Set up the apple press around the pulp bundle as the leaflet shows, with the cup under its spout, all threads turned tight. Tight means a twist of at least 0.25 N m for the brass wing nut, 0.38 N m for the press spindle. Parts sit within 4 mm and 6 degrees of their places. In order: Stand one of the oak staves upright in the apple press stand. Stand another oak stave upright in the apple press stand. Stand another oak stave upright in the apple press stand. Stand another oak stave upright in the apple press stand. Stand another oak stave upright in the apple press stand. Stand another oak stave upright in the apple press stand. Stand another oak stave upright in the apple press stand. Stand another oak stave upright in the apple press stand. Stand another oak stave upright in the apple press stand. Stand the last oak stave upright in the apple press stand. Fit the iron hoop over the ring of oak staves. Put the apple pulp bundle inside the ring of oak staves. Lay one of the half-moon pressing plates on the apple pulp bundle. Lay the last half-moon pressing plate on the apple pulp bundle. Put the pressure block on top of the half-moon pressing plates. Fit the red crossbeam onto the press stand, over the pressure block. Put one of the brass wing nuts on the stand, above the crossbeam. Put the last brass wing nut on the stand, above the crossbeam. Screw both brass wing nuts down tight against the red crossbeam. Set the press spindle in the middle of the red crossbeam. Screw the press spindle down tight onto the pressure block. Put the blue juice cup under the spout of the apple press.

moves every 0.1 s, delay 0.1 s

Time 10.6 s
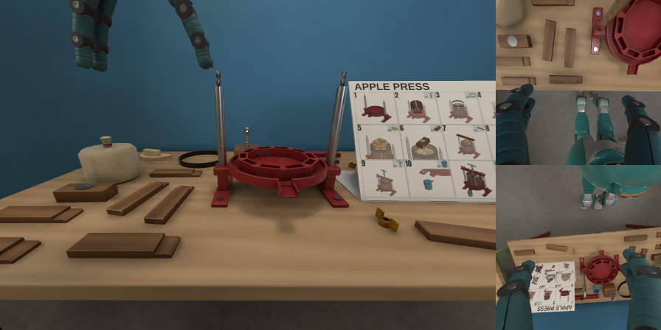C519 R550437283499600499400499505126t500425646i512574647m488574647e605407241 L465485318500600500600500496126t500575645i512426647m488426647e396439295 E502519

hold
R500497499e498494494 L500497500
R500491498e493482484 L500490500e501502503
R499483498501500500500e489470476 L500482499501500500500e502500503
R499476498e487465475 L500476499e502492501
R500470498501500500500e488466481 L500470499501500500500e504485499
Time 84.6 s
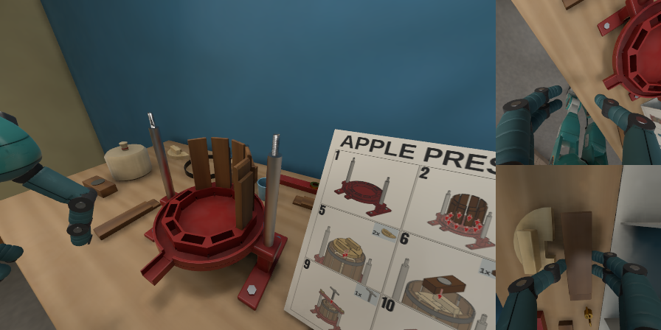C528 R606572306495600499455497411031t500476645i512525646m488525647e626464252 L445540286502600504590496543048t500533645i512468647m488468646e374486256 E500528

R485439510501480516500 L543472500505505497500
R474437510503480517500e502482492 L539472499505505496500
R468443508504480517500 L539470499505505496500
R469455506505480518500 L540467499505505497500e535482529
R470462505506481518500 L542463498505504497500e536466528
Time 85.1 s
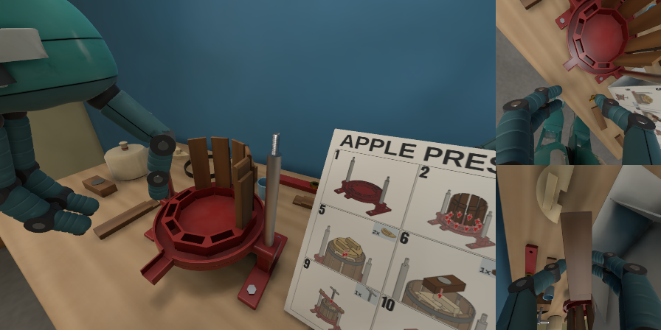C528 R595539311466594496491493401031t500476645i512525646m488525647e629454246 L470524286510599513593486534048t500533645i512468647m488468646e393485275 E500528

R467465505507482518500 L543462498504504497500e538465525
R462464505509482518500 L541463498505505497500e539469520
R459463504510483518500 L539464497505505497500e535463515
R458463502511484518500 L536466497505504497500e533464510
R458467500511485518500 L535469498505504497500e532473508
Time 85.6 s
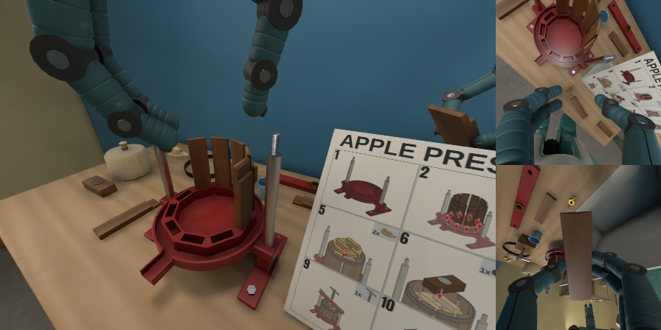C528 R574518314438578493525512404031t500476645i512525646m488525647e628453247 L493503285516596521595479524048t500533645i512468647m488468646e414466287 E500528

R460472497512486518500 L538468497505505497500
R461476494513487519500 L547461496506505497500
R462479489514488519500 L548461495505504498500
R459483483515489519500 L539471494503502498500
R457489476516491519500 L524484496502501499500
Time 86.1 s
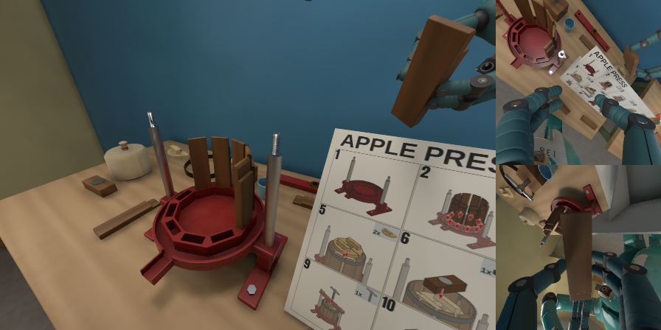C528 R551502311417555490539545420031t500476645i512525646m488525647e628456248 L516483283522593529595473514048t500533645i512468647m488468646e436450290 E500528

R457497468517491519500 L509494499
R466503468515493516500 L501499500
R477505474510496512500
R488504484506498507500
hold
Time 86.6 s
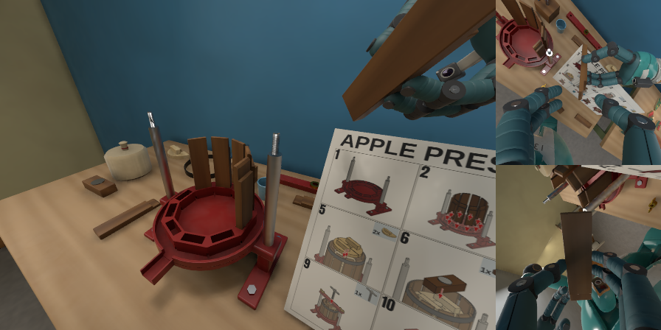C528 R531500296405530490531575442031t500476645i512525646m488525647e631463245 L523479282523592530595472513048t500533645i512468647m488468646e443446289 E500528

R499501499
hold
hold
hold
hold
R501501500
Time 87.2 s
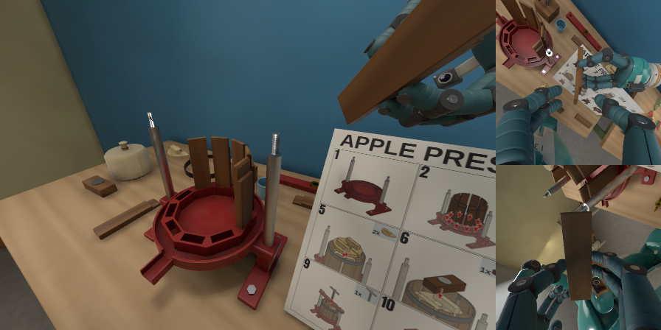C528 R530500295405529489529577444031t500476645i512525646m488525647e631464244 L523479282524592530595472513048t500533645i512468647m488468646e442446289 E500528

hold
hold
hold
L501505501500501499500t500495500i500505500m500505500
L503511503
Rt500531486i500473490 L504515506t500495500i500505500m500505500
